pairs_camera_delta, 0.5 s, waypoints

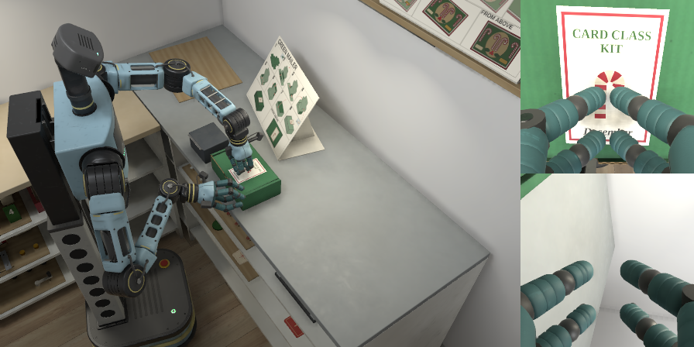R -67 73 1631, 97 8 23, 22 -68 -70, 18, tips 19 -17 131, 19 17 131, -19 18 131, -19 -17 131. L -64 -19 1790, 5 67 74, 50 63 -60, 2, tips 19 9 131, 19 -9 131, -19 -9 131, -19 10 131. Base. Camera 1394, -2 -68 -73

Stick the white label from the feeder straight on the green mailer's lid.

R: position x=+0 y=+1 z=+0 rotation rx=+0.1 ry=-0.4 rz=-0.4 grip=-1 thumb thumb_x=+0 thumb_y=+0 thumb_z=+0 index index_x=+0 index_y=+0 index_z=+0 middle middle_x=+0 middle_y=+0 middle_z=+0 ring ring_x=+0 ring_y=+0 ring_z=+0 | L: position x=+0 y=+9 z=+10 rotation rx=+0.1 ry=+0.2 rz=-0.2 grip=+1 thumb thumb_x=+0 thumb_y=+0 thumb_z=-1 index index_x=+0 index_y=+0 index_z=+0 middle middle_x=+0 middle_y=+0 middle_z=+0 ring ring_x=+0 ring_y=+0 ring_z=+0 | base forward=+0 left=+0 turn_left=+0.0
